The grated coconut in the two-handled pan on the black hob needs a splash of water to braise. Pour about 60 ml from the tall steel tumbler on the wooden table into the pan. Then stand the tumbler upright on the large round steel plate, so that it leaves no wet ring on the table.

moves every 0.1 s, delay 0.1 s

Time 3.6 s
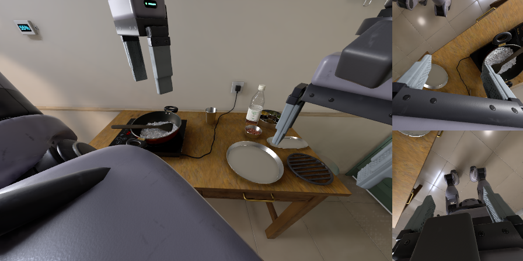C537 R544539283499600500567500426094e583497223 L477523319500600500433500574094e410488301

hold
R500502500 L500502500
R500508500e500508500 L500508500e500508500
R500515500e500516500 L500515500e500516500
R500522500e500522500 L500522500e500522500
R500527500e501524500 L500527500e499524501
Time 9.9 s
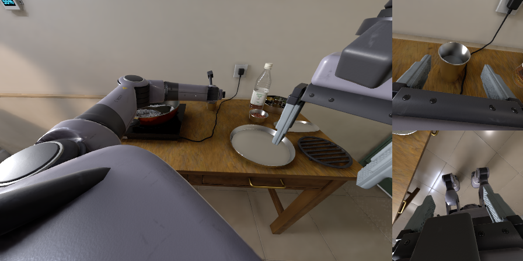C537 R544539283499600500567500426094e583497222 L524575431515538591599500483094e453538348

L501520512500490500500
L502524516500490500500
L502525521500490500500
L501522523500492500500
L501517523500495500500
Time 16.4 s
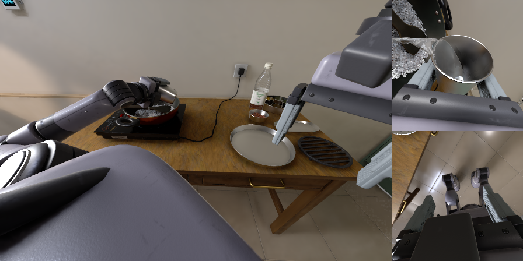C537 R544539283499600500567500426094e583497222 L466553387535530589542411514073e390560301

L500499500500500496500
L499499500500500497500
L500499499
hold
hold
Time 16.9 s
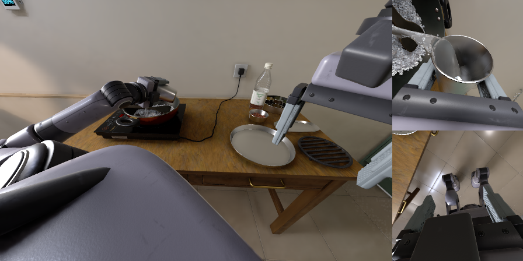C537 R544539283499600500567500426094e583497222 L465553387536529588538409514073e390561300

hold
hold
hold
L500500500500500501500
L500499500501500504500
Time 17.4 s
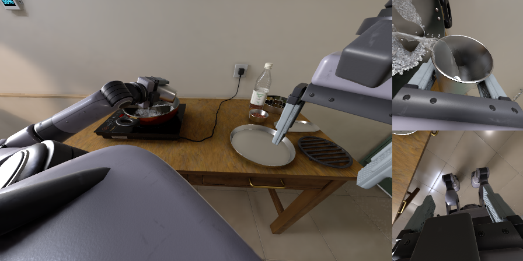C537 R544539283499600500567500426094e583497222 L465553387536529588539409514073e389561300

L500499500501500508500
L501499500501500512500
L500499500501500515500
L500498500502499517500e502490512
L500498500502499519500
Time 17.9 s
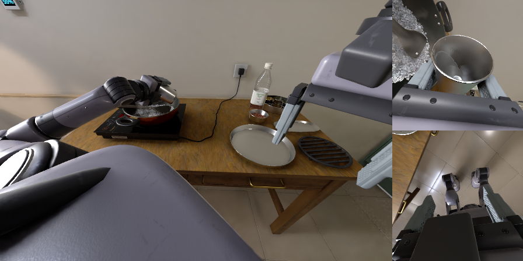C537 R544539283499600500567500426094e583497222 L465553387529535589558420512073e390556304

L499498500502500519500
L498498500501500519500
L497498500501500519500
L498497500502500519500
L498497500502499519500
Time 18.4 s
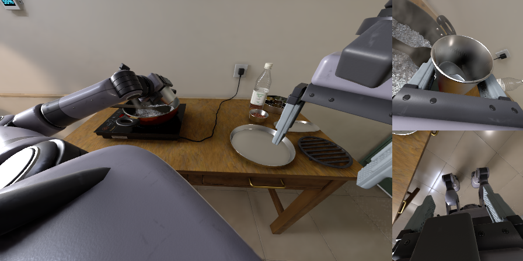C537 R544539283499600500567500426094e583497222 L465552387516540590583445510073e392550311

L500498499502499519500
L503498499502500519500
L505498498502500519500
L507497497502500519500
L507497497502500519500
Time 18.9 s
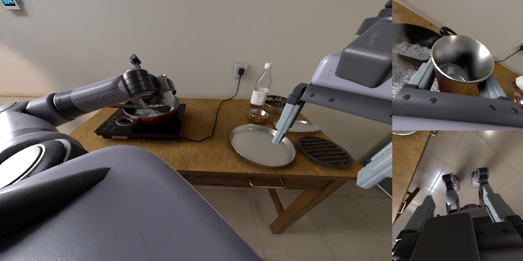C537 R544539283499600500567500426094e583497222 L466551386501540592597476509073e397544319

L507498498501500517500
L506498499501499514500
L504499499501499510500
L502499499501500506500
L501499499500500503500
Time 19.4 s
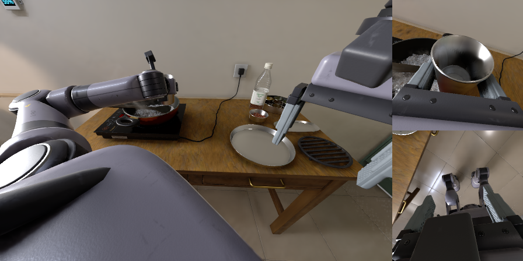C537 R544539283499600500567500426094e583497222 L469550386492537592600499509073e403541326

hold
hold
hold
L505500499500502500500
L512500497500504500500
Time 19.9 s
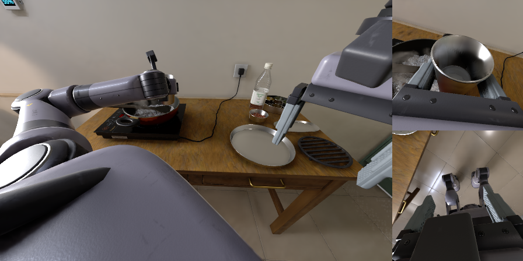C537 R544539283499600500567500426094e583497222 L470550385492538592600500509073e404541326

L524500495500508500500
L534499493500511500500
L545499490500514500500
L552500488500516500500
L555503487501516500500
